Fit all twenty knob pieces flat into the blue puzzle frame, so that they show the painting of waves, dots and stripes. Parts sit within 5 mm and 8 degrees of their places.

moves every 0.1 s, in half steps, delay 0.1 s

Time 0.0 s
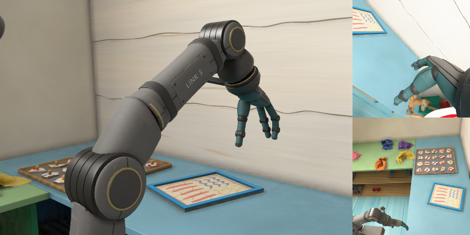C510 R539548446500600500574500567080t513490603i518589604m503590605e477547382

R502500499
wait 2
R501500502e496490495
Re491482492
Re488476489
R502502499e485472486
Re484470485
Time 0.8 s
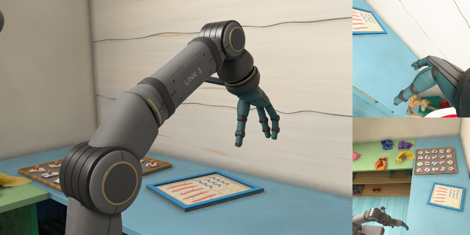C510 R539548446500600500574500567080t513490603i518589604m503590605e476544381

Re484464485
Re483460483
Re483456483
Re483454483
Re483450483
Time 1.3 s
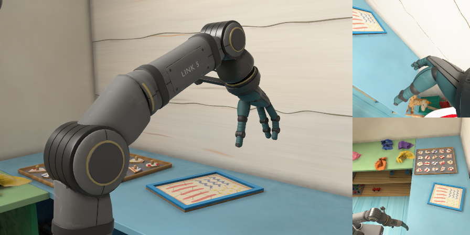C510 R539548446500600500574500567080t513490603i518589604m503590605e472535377

Re484448485
Re484446485
Re485446486
Re487446488
Re488446489
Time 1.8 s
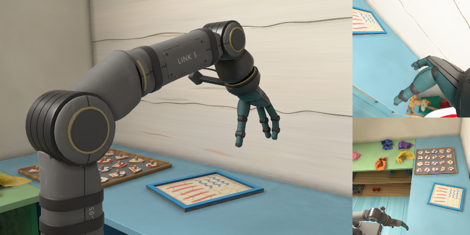C510 R539548446500600500574500567080t513490603i518589604m503590605e469524374

Re489446491
Re491446492
Re493446492
Re495446494
Re495446494
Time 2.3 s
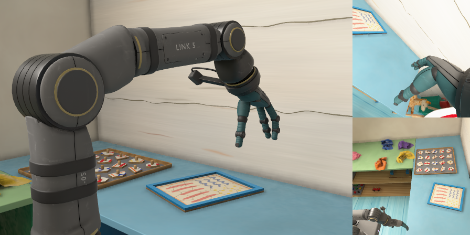C510 R539548446500600500574500567080t513490603i518589604m503590605e467513372

Re496446495
Re497446497
Re499446498
Re498446501
Re500448500
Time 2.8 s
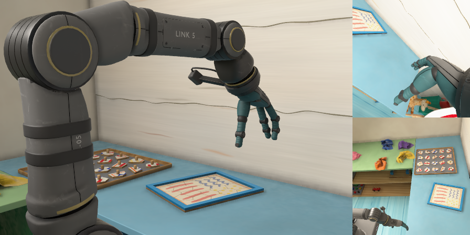C510 R539548446500600500574500567080t513490603i518589604m503590605e466503372

Re501454502
Re501462502
R501498502e501468502
Re501474502
Re501478502
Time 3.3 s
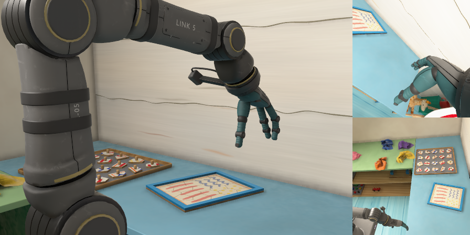C510 R539548446500600500574500567080t513490603i518589604m503590605e466493372

hold
R502498499e500488500
hold
hold
hold
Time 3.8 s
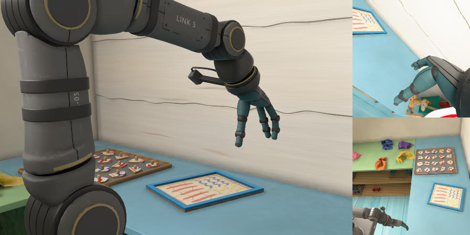C510 R539548446500600500574500567080t513490603i518589604m503590605e466491372

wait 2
B501504500
B504510500
B506517501
B508524501
B510530501
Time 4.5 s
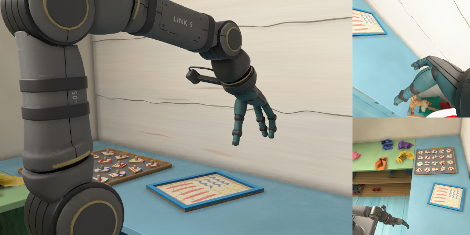C510 R537548451500600500574500567080t513490603i518589604m503590605e463490379

B512535502
B514540502
B516546502
B517550502
B519554502
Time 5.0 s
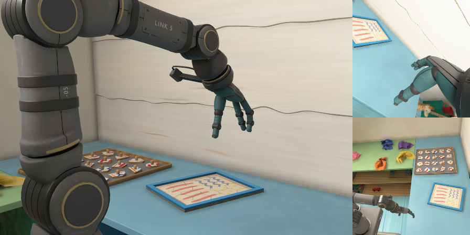C510 R529547470500600500574500567080t513490603i518589604m503590605e456490396

B520558503
B521562503
B522565503
B523566503
B523568503
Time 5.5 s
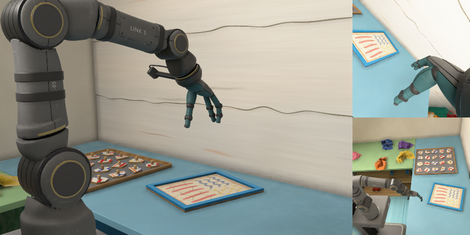C510 R512547506500600500573500568080t513490603i518589604m503590605e439490434

B523569502
B523569503
B524568503
B524567503
B523566503
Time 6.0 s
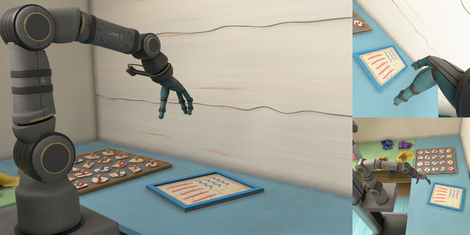C510 R497547539500600500572500569080t513490603i518589604m503590605e426490463

B521564503
B520561502
B520557502
B519554502
B517550502
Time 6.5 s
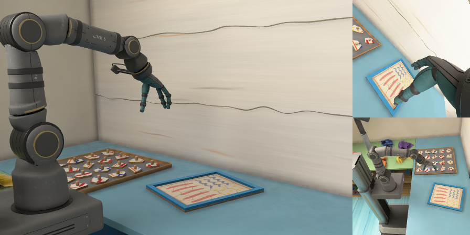C510 R480547575500600500572500570080t513490603i518589604m503590605e408490501

B515545502
B513539502
B512533502
B510528501
B508522501
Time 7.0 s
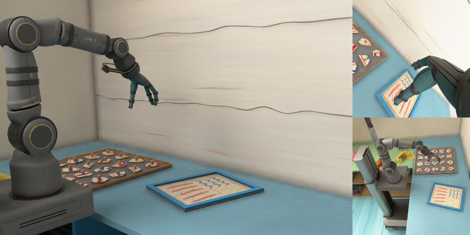C510 R469547597500600500571500570080t513490603i518589604m503590605e399490521

B505516501
B503509500
hold
hold
hold
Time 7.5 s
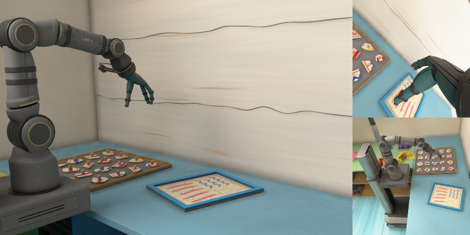C510 R466548603500600500571500570080t513490603i518589604m503590605e397490525

hold
hold
B502502499
B504504498
B504505498
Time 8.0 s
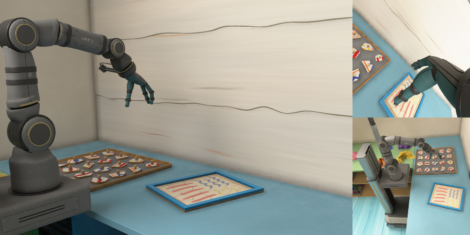C510 R467547603500600500571500570080t513490603i518589604m503590605e397490525

hold
hold
hold
hold
hold
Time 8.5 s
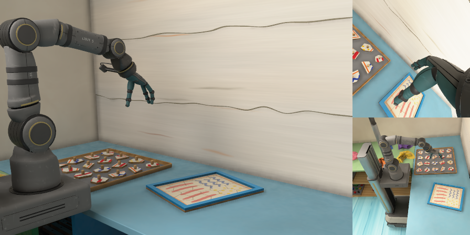C510 R467547604500600500571500570080t513490603i518589604m503590605e397490527

R498504507500498500500t500502501i500498501m500498500
R495510518500496500500t500507501i500493501m500492500
R483526547500490500500t500511501i500489501m500488500
R471542576500484500500t500512500i500488500m500488500
R461558604500478500500t500512500i500489500m500488500
R450568621500476500500t500512500i500489500m500488500
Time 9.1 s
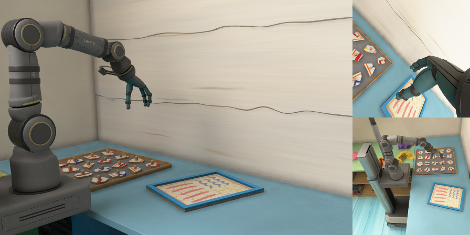C510 R463552613500600500567500574063t513502604i518576605m503577605e401491532

R443574630500472500500t500513500i500488500m500488500
R438574632501472502500t500513500i500489500m500488500
R434576627503472500500t500503500i500499500m500499500
R429576626503472500500t501511498i500493499m500496499
R423576621503470500500t500501500i500496500m500496500
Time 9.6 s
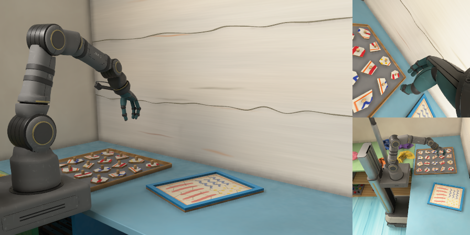C510 R451568640500600499551501586035t513516605i518564606m503564605e412496550

R419576619503470500500t500503500
R413576613500472500500t500504500i500496500m500498500
R409576609500472500500t501516496i500490497m500495498
R404576606502472499500t500501500i500498500m500499500
R400576601503472500500t499496501i500503501
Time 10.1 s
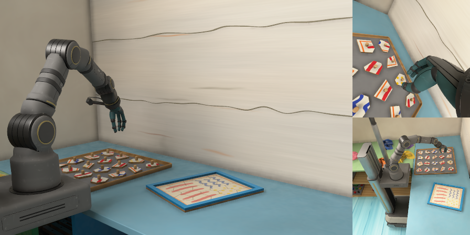C510 R434584665500600499532501595016t513527603i518554604m504558604e415508571

R396576597503472500500m500502501
R393574594503472500500i500503500
R397570585503472500500t500498500
R403562577503474500500
R421550561500480500500
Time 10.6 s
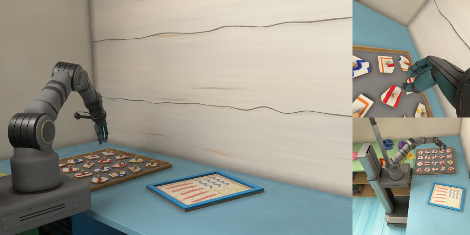C510 R412600686500600500512500599026t512520604i518558605m503559605e410528587

R440538547500486500500
R464524529502490499500
R481512514503494500500
R491504505
hold
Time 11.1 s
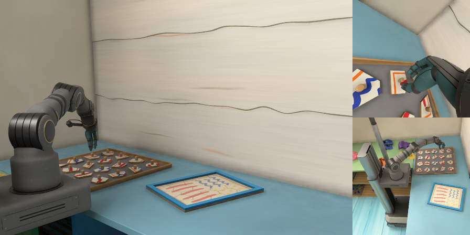C510 R402607694500600500502500600026t512520604i518558605m503559605e406540592

hold
hold
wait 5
R503496497
hold
hold
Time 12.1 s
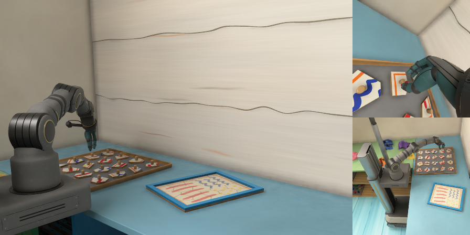C510 R401607694500600500502500600026t512520604i518558605m503559605e406540592

hold
hold
R500512500
R500528500
R500536500
R500536500
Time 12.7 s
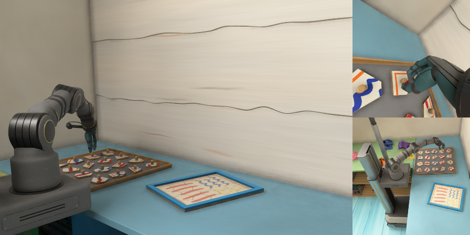C510 R401611694500600500502500600026t512520604i518558605m503559605e406542592

R500522500500500500500
hold
R502502499
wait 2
Rt501511500i500493500m500493501
hold
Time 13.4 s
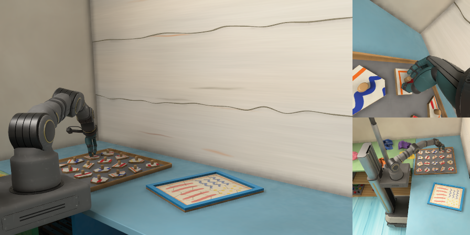C510 R401614694500600500502500600026t512520604i518558605m503559605e406544593

Rm500492500
Ri500493500m500493499
Ri500496500
hold
Rt500502500i500497500m500497499
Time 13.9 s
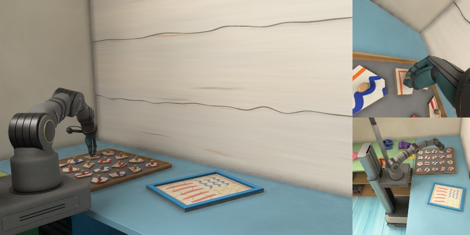C510 R401614694500600500502500600007t513529605i518549605m503549606e406544593

Rt500503500i500496500m500496499
Rt500504499i500495499
Rt499506499i499495499
Rt499507498i499495498m500497498
Rt499508498i499497498
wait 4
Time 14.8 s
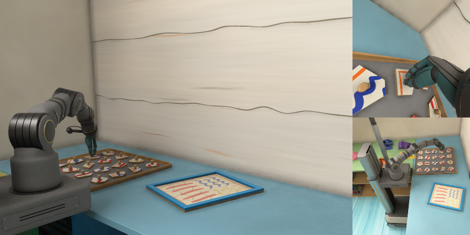C510 R401614694500600500502500600004t512531605i517547605m503548605e406544593

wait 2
R500490500
R500478500
R502464499
R502454499
R502456499
R502462499
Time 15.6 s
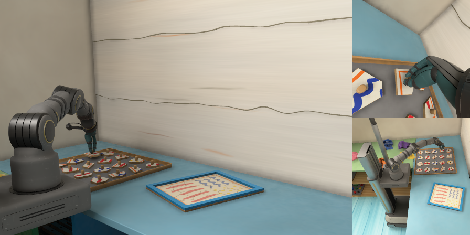C510 R401608694500600500502500600004t512531605i517547605m503548605e406540592

R502476499
hold
hold
hold
hold
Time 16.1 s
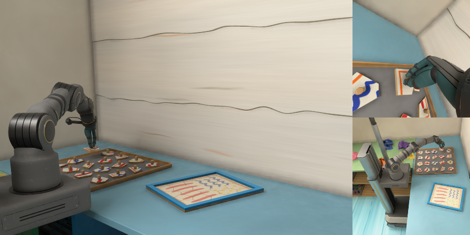C510 R401604694500600500502500600004t512531605i517547605m503548605e406539592

R506498492
R514496482
R537496457497502500500
R557496431497504500500
R578496404496506501500
R592496387496506501500
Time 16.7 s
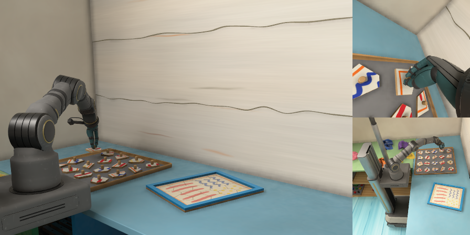C510 R406604689500600499503501600004t512531605i517547605m503548605e410531588

R600496378494506500500
R600498375494506500500
R602498373493506498500
R602498373493506501500
R602496373493504501500
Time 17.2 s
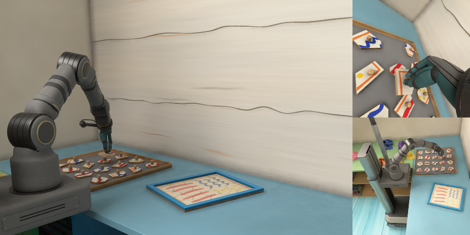C510 R428603661500600496508504600004t512531605i517547605m503548605e423511570

R603496375494504500500
R603498375494506500500
R602500376497506500500
R602500376498506501500
R603500375500506500500
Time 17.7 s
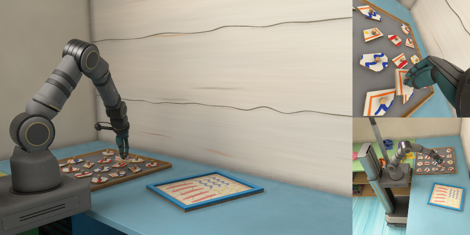C510 R449603634500600493513507599004t512531605i517547605m503548605e434504550

R603500375502506499500
R602500373504506499500
R602500373504506499500
R602502373506506500500
R596504382506506500500
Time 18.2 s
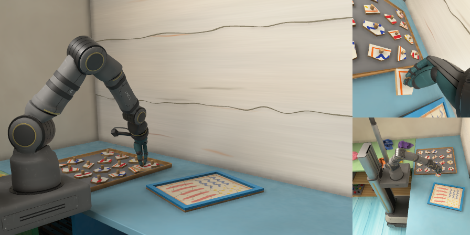C510 R469603607501600495516504599004t512531605i517547605m503548605e442506525

R589506392506506498500
R572508413
R554512434502504499500
R534512460
R520508477
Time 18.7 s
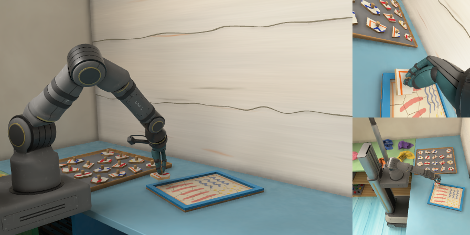C510 R484605588501600499519501598004t512531605i517547605m503548605e444512511

R509504489
hold
hold
hold
hold
hold
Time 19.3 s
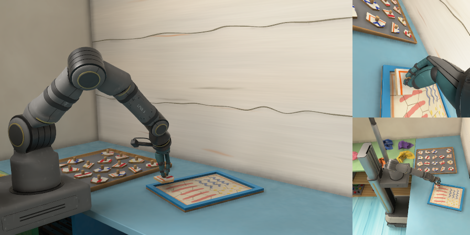C510 R486606585501600499520501598004t512531605i517547605m503548605e445513509

R500500503
hold
R500502503
hold
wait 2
R500510500
